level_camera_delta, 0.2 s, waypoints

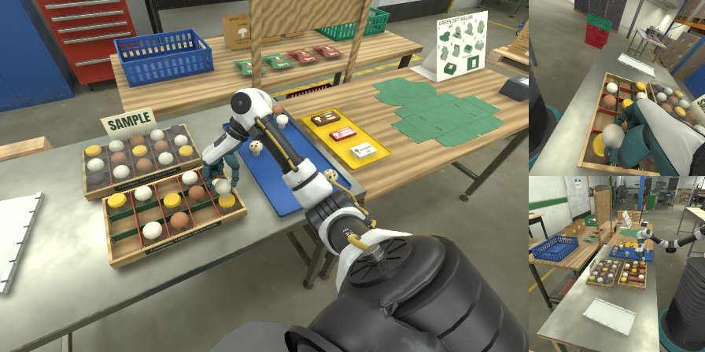R -104 515 447, 6 97 -25, -97 0 -23, 25, tips 15 19 125, 15 73 126, 7 44 67, -10 41 59, -22 41 53. Base. Head -43 46. Camera 1471, 1 73 68, 100 -1 0

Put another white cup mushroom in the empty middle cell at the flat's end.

R447500485500500500485t500505499i501495499m500500500r500500500l500500500 B500500500 E501500
